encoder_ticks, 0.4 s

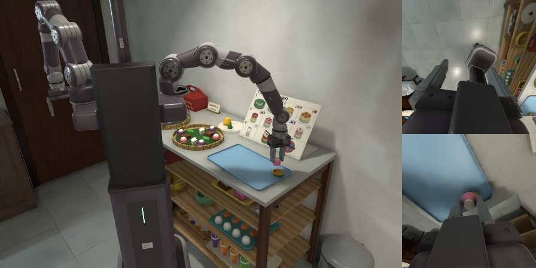R joints 107 71 22 58 0 30 -111, -80 -638 80, 0 0 -100, 6 -100 0, 36. L joints 35 21 26 116 0 17 -19, 313 364 270, 0 0 -100, 27 -96 0, 94. Torso joints 887. Base. Camera -1199 -86 790, 89 -15 -43, -18 -98 -3
3270,2851,2294,2712,2051,2386,782,36,2444,2286,2345,3367,2049,2245,1827,94,887,0,0,2048

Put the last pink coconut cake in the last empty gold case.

3296,2886,2275,2675,2051,2407,720,36,2444,2286,2345,3367,2049,2245,1827,94,887,0,0,2048
